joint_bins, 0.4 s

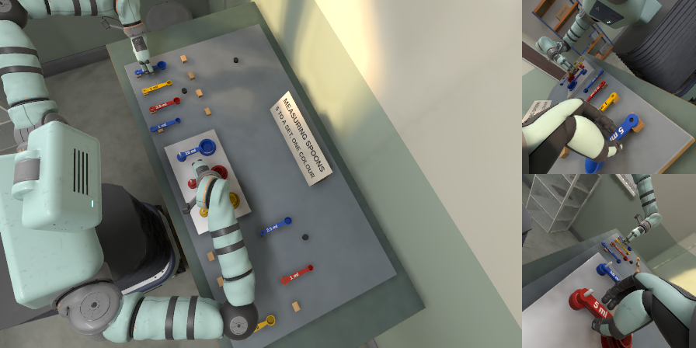R joints 100 55 -56 118 -105 74 155, 481 4 54, 1 3 -100, 4 100 3, 24, tips 13 21 105, 18 58 105, 4 58 105. L joints 40 120 -37 94 -49 89 48, 453 448 28, 0 0 -100, 1 100 0, 9, tips 12 -28 104, 17 -49 105, 3 -50 105. Torso joints 51. Base. Camera 478 -265 898, 19 24 -95, 90 -42 8

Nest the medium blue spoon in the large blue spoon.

136 139 139 129 143 139 120 78 128 128 128 128 128 128 128 128 128 134 140 138 128 129 146 132 0 128 128 128 128 128 128 128 128 128 128 128 128 128
